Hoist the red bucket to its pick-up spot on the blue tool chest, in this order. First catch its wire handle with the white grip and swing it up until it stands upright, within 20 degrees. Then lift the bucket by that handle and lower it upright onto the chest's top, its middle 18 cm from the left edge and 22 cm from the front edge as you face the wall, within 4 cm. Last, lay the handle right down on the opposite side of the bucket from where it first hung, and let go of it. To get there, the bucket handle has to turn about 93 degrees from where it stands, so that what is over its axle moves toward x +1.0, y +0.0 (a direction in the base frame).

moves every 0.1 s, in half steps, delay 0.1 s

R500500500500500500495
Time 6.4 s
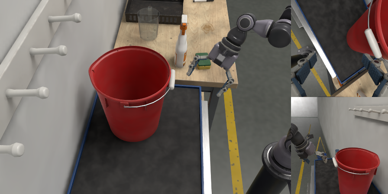C548 R548675419456587477421475556106

R496494502504498502500
R490482503508496505484
R478468506517492509500
R465456510527486514482
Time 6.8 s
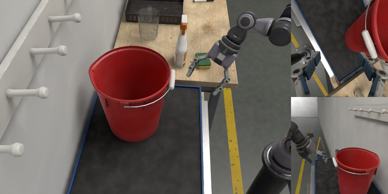C548 R546672420455587480420470553089

R457454511535482516500
R453458513537480519481
R451466513539480521500
R449476513539480521500
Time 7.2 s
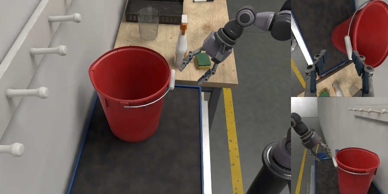C548 R537663422446584495419450531060

R455486511533484518500
R467496510523488514500
R482498505514494507500
R494500502506498502500
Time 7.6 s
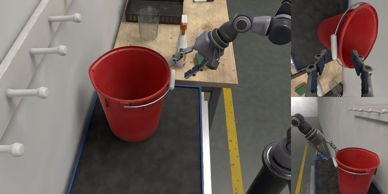C548 R528661425437577507424436510060

hold
R500500500
hold
R496508502
R494520504
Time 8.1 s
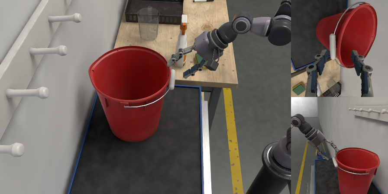C548 R528661425436577507424436509060

R486530505
R480540507500502500500
R474544506
R472542506
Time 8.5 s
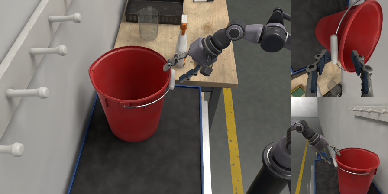C548 R524668426436577508424436510060

R472534504
R478526502
R484516503
R492504501
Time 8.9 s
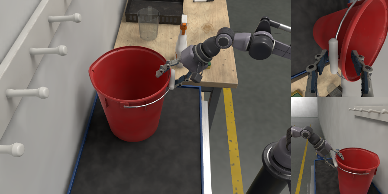C548 R519675427436577508424436510060

R498490500
R500478500
R502470500
R502466500
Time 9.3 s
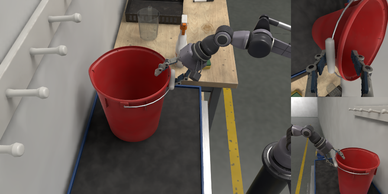C548 R518672427436577508424436510060

R500460502
R496454502
R492448501500500502500
R486442501502500504500
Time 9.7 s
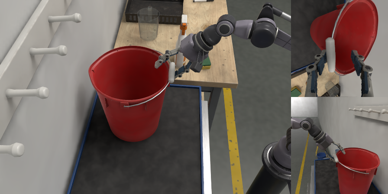C548 R518663427437577508424436510060

R480438501501500508500
R476438502501500510492
R472442504501500514500
R466446504501500518478
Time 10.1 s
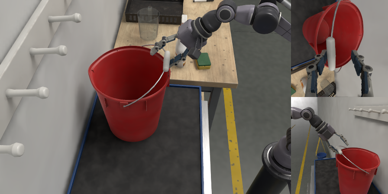C548 R513650428432573509427432509057

R460456505503500520500
R454466505503500520486
R446478504503500520500
R439484506503500520494
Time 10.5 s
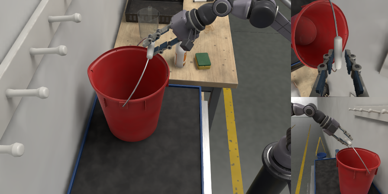C548 R504641429423563510438422508026

R441488506503500516500
R445492506501500512500
R458496505501500508500
R472498504500500506500
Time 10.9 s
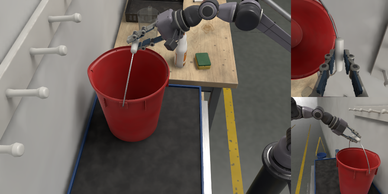C548 R492639431417554511446416507022

R484500503500500504500
hold
hold
R500500500500500500478
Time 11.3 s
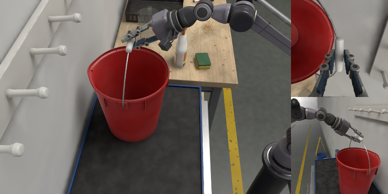C548 R489639431415552511448415507022

hold
hold
hold
hold
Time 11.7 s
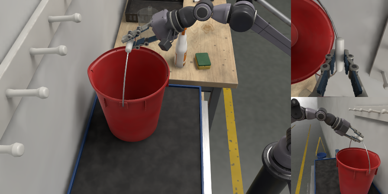C548 R489639431415552511448415507018

hold
R500494500
R502488500
R502474498
R500464496
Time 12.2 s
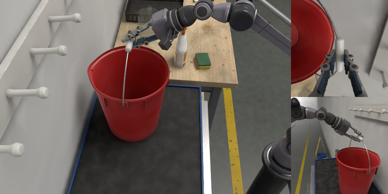C548 R489638431416553511448415507018

R501456488
R503454478
R505456462
R506462448
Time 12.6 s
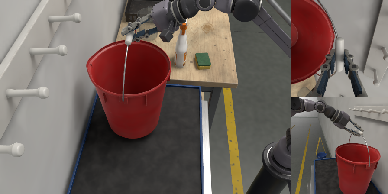C548 R489629429416553511447415507018

R507470432
R508476418
R508486408
R511492399
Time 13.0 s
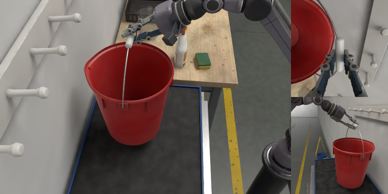C548 R491623415416553512448415507018

R513496393498498502500
R514498391
R513502393498496500500
R511504395
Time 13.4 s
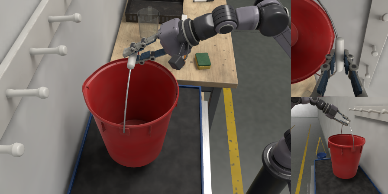C548 R493622393415552512448415507018

R511508401
R510514406
R509522422
R507530434
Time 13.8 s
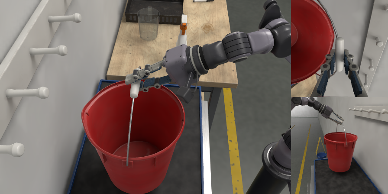C548 R495624372415552511448415506018

R505534452
R506538464
R503536478
R503534490
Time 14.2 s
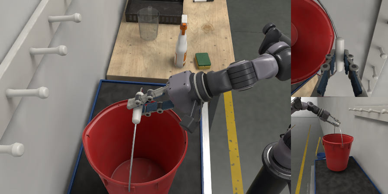C548 R496631360415552511448415506018

R500528498
R500520500
R500512500
R502506500
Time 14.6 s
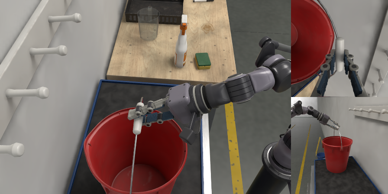C548 R496638359415552511448415506018

R502502500
R500502500
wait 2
R500498500
hold
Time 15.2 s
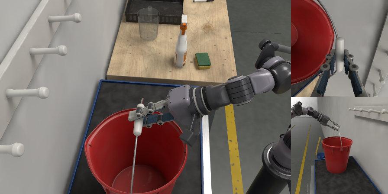C548 R496639359415552511448415506018

hold
hold
R500500500500500500510
hold
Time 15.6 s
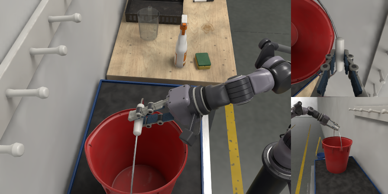C548 R496638359416552511448415506018

R498500500
R492502501
R482502503498502498500
R468504502498502494491
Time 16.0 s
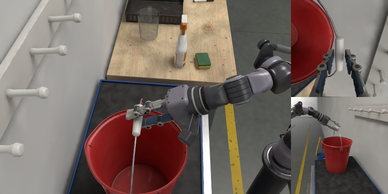C548 R495639359416553511448415506028

R458506503499500492500
R448510504499500490500
R439518506499500490500
R437528506499500490500
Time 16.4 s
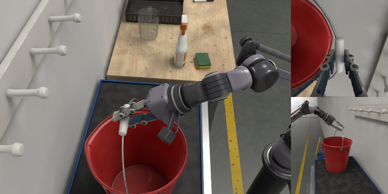C548 R485640360420558510442419508020

R437536506499500490500
R442542504501500490500
R448546504501500492500
R456546503498500494500
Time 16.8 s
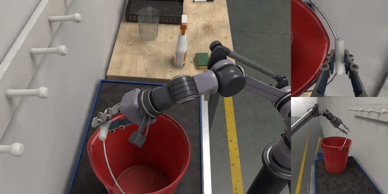C548 R472648361424564510436424508020

R466544504498500496500
R472542504500500494500
R480538503500500494500
R486528501500500496500
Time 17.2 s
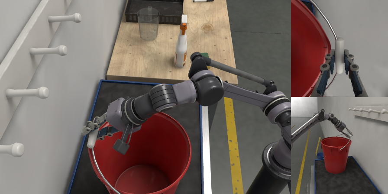C548 R465658362427568510433426509020

R492520501498500496500
R496512502
hold
R500500500
